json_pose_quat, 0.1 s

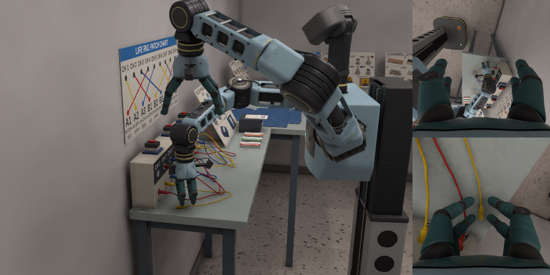R 502 9 35, -2 -1 -100, -32 95 0, 22, tips 19 -19 131, 19 19 131, -19 19 131, -19 -18 131. L 439 275 403, 2 -21 -98, 100 8 0, 112, tips 19 66 131, 19 -66 131, -19 -66 131, -19 66 131. Base. Camera 289 1290 638, 11 -95 -29, -99 -11 -1
{"right": {"position": [0.502, 0.009, 0.035], "rotation": [0.010, 0.163, -0.987, 0.003], "gripper": 0.022, "thumb": [0.019, -0.019, 0.131], "index": [0.019, 0.019, 0.131], "middle": [-0.019, 0.019, 0.131], "ring": [-0.019, -0.018, 0.131]}, "left": {"position": [0.439, 0.275, 0.403], "rotation": [0.076, 0.676, 0.729, -0.070], "gripper": 0.112, "thumb": [0.019, 0.066, 0.131], "index": [0.019, -0.066, 0.131], "middle": [-0.019, -0.066, 0.131], "ring": [-0.019, 0.066, 0.131]}, "base": [0.000, 0.000, 0.000]}

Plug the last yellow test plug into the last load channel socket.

{"right": {"position": [0.502, 0.009, 0.030], "index": [0.019, 0.020, 0.131]}, "left": {"position": [0.439, 0.274, 0.403]}}
